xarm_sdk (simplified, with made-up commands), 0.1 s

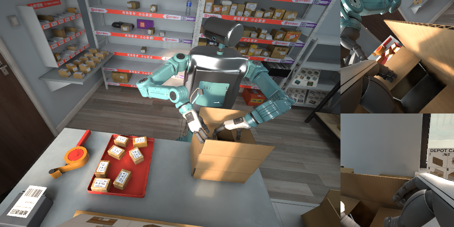R 584 -91 286, 2 71 -71, 100 -3 0, 35, tips 15 22 125, 21 72 126, 4 72 125. L 526 22 226, 0 0 -100, 3 100 0, 96, tips 16 10 124, 21 -106 124, 4 -106 125. Base. Camera 1052 -253 797, -75 -2 -66, -8 99 6
right.set_servo_cartesian([584.3, -91.4, 286.2, -180.0, -45.0, 88.5])
right.set_gripper_position(307)
right.move_thumb(15.4, 22.4, 124.5)
right.move_index(20.8, 71.8, 125.7)
right.move_middle(4.5, 72.2, 125.4)
left.set_servo_cartesian([525.7, 22.2, 225.9, -179.8, 0.1, 178.3])
left.set_gripper_position(850)
left.move_thumb(16.4, 9.7, 123.6)
left.move_index(21.2, -105.9, 124.1)
left.move_middle(3.9, -106.5, 124.9)
base.move(0.0, 0.0, 0.0)

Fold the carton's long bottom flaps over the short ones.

right.set_servo_cartesian([607.0, -116.4, 305.1, -179.8, -54.2, 88.4])
right.set_gripper_position(313)
right.move_thumb(15.3, 22.1, 124.5)
right.move_index(20.7, 71.9, 125.7)
right.move_middle(4.5, 72.0, 125.3)
left.set_servo_cartesian([525.8, 23.0, 223.2, -180.0, -0.1, 178.2])
left.move_thumb(14.4, 10.2, 123.1)
left.move_index(21.1, -105.3, 124.3)
left.move_middle(4.7, -106.4, 125.5)
base.move(-0.3, 0.1, 0.0)
